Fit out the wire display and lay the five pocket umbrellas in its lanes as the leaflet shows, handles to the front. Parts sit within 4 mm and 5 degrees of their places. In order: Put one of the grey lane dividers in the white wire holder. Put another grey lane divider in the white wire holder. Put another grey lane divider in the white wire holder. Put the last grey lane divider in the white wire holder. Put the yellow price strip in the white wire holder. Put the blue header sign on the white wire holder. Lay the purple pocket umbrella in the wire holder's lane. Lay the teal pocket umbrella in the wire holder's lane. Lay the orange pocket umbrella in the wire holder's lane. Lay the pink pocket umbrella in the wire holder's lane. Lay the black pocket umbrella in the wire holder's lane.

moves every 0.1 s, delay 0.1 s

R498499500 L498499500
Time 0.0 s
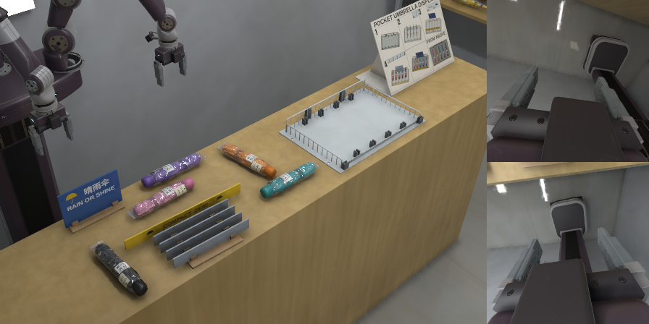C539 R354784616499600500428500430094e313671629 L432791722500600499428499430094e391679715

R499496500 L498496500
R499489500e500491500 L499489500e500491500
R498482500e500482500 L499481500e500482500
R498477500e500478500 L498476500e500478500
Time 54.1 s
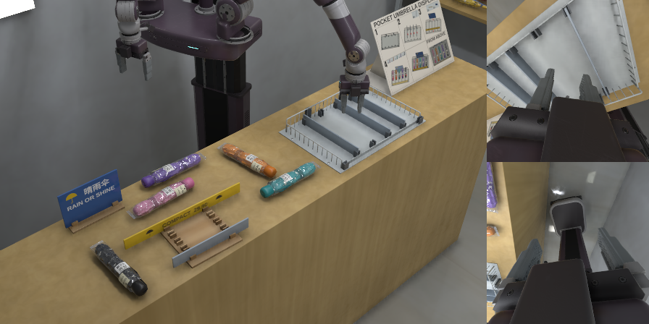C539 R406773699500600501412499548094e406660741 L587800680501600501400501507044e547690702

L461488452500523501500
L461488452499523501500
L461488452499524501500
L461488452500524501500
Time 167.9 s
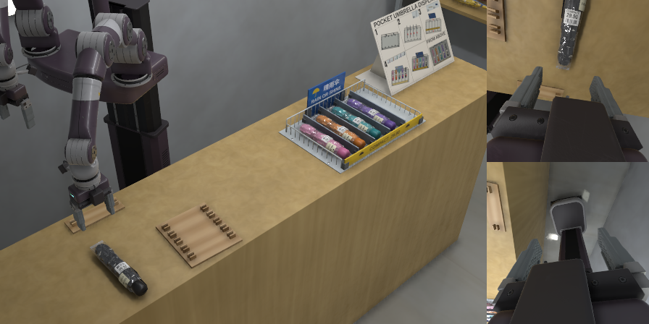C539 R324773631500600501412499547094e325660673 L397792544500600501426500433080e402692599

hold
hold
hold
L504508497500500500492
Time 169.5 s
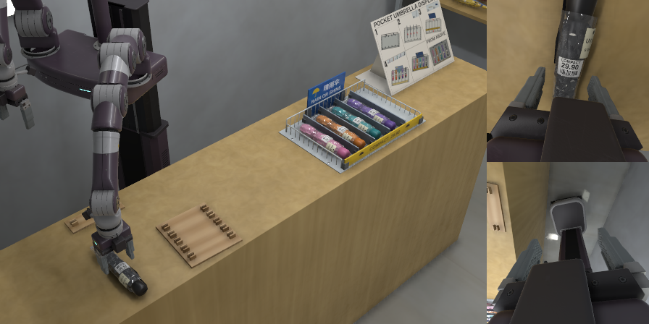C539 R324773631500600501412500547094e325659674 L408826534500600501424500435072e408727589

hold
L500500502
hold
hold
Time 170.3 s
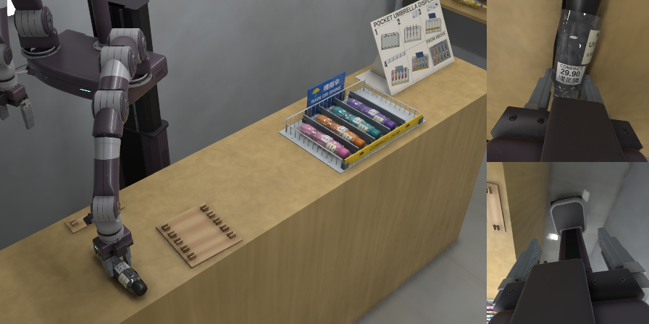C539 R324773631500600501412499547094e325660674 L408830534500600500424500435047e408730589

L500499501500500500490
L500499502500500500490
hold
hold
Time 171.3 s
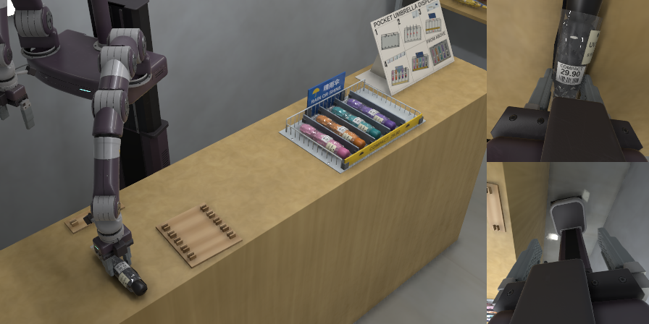C539 R324773631500600501412499547094e325660674 L408828534500600501424500435047e408728589

L517460520
L529468531
L539480540
L544487545501501500500
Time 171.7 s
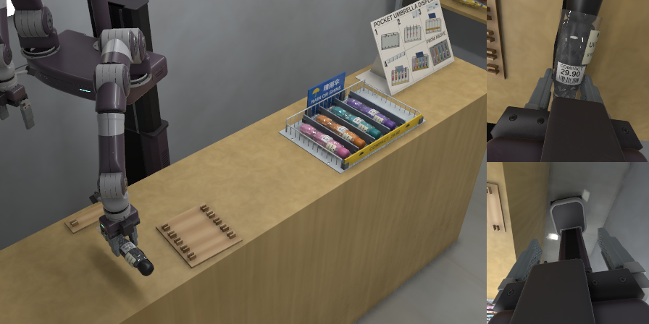C539 R324773631500600501412499547094e325659674 L416814541500600500424500435047e413709593

L546488547
L547488548
L547489548
L547489549
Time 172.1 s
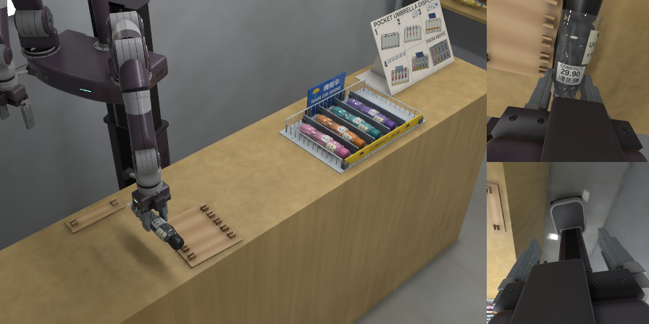C539 R324773631500600501412499547094e325660673 L436809560499600500423499436047e425696601

L547488549
L547488548
L547489548
L547489549
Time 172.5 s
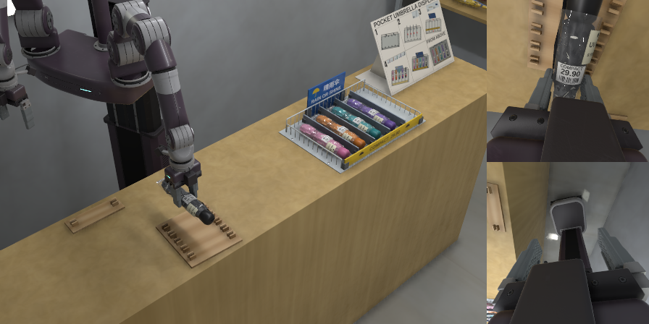C539 R324773631500600501412500547094e325660673 L456805580499600500423499436047e439689612

L547489548
L547489548
L547489548
L547489549
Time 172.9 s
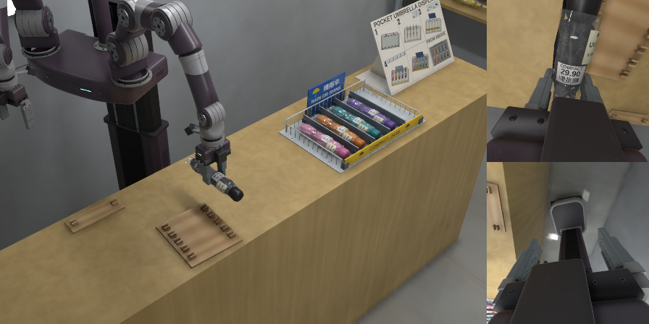C539 R324773631500600501412500547094e324660673 L477801600499600499423499436047e451684625

L547489549
L548489549
L547489548
L548488548501500499500
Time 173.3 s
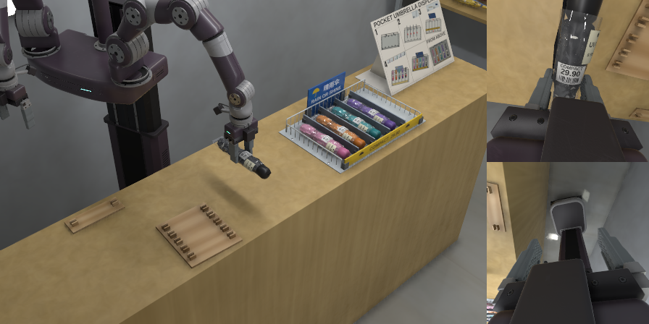C539 R324773631500600501412500547094e324660673 L497797620499600499423499436047e461683639

L547489548
L547489548501500499500
L546489548
L544489546
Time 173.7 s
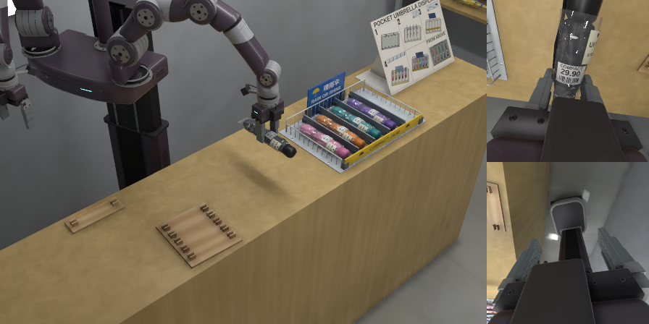C539 R324772631500600501412500547094e324660673 L518793640499600500423499436047e470687652

L540490541
L531492532
L522494523
L511496512
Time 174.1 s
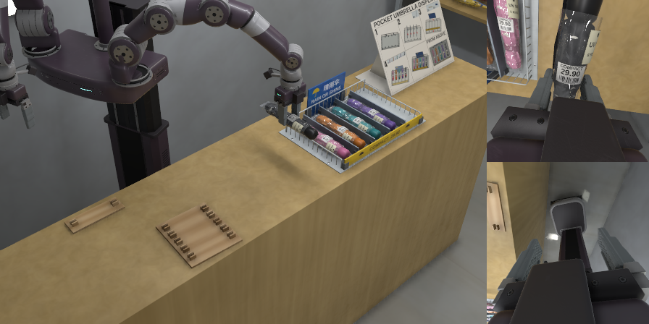C539 R324772632500600501412500547094e324660673 L535790656499600499423499436047e478694661

hold
hold
hold
hold
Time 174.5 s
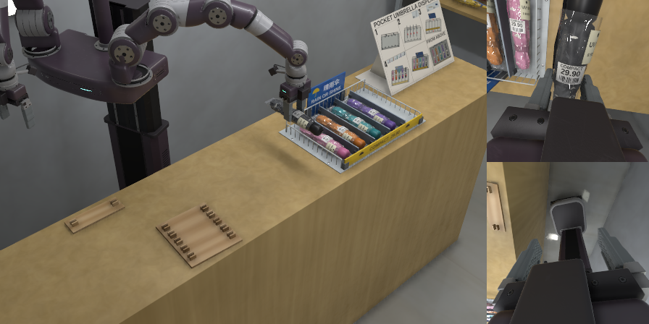C539 R324772632500600501412499547094e324660673 L538789659500600500423500436047e479695663

hold
hold
L499498499
hold
hold
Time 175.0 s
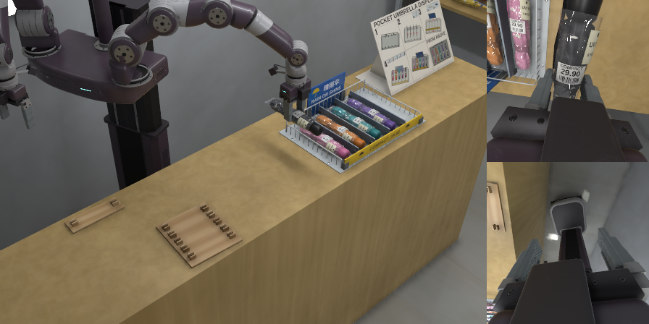C539 R324772632500600501412499547094e324660673 L538789659500600500423500436047e479695663

hold
B498501500
B493503500
B485506500
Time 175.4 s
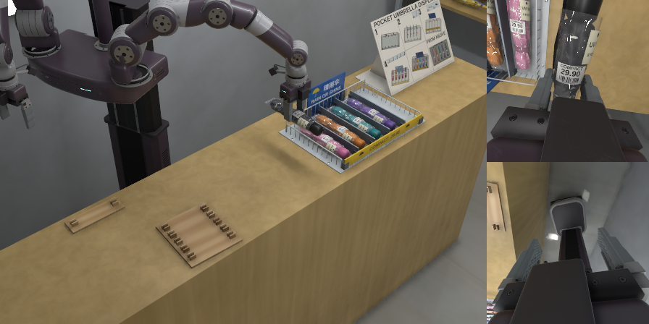C539 R325773632500600501412500547094e325660674 L538789659500600500423500436047e479695663

B476509500
L502500504500500501500 B468512501
B462515501
B455518501
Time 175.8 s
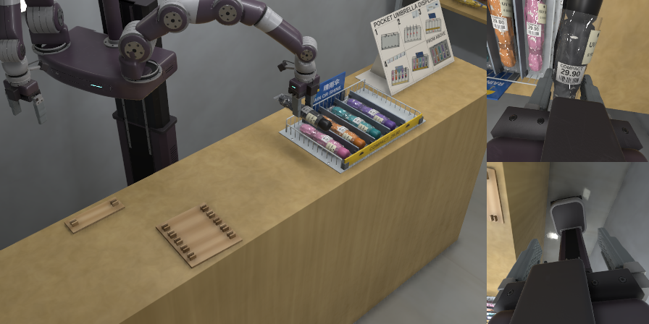C539 R334773639500600501412500547094e333660680 L548789667500600500423500436047e487696670

B449520501
B445521501
B441523501
B437524501
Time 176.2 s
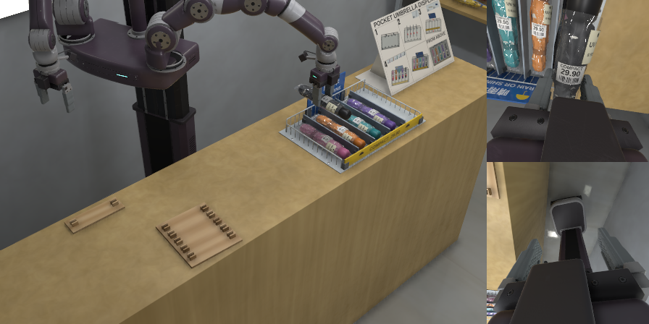C539 R353773655500600501412499547094e350660695 L566789683500600500423500436047e505696685

B435525501
B434525501
B434526501
B436525501
